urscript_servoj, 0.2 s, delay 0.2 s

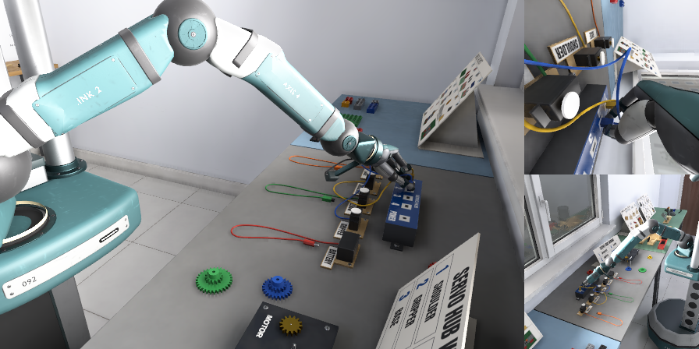R joints -54 54 77 -14 -53, 532 623 60, 71 16 -69, -7 99 16, 0, tips 10 40 123, 16 62 127, 7 45 63. Torso joints 491. Base. Camera 636 -205 452, -46 77 -44, 85 52 1
servoj([-0.9444, 0.9487, 1.3413, -0.2431, -0.9183])
rq_move(255)
set_thumb([0.010, 0.040, 0.123])
set_index([0.016, 0.062, 0.127])
set_middle([0.007, 0.045, 0.063])
set_torso([0.491])
set_base([0.000, 0.000, 0.0000])

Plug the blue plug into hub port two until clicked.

servoj([-0.9466, 0.9452, 1.3232, -0.2110, -0.9172])
set_thumb([0.017, 0.059, 0.115])
set_index([0.021, 0.033, 0.115])
set_middle([0.007, 0.045, 0.062])
set_base([0.000, 0.000, -0.0001])
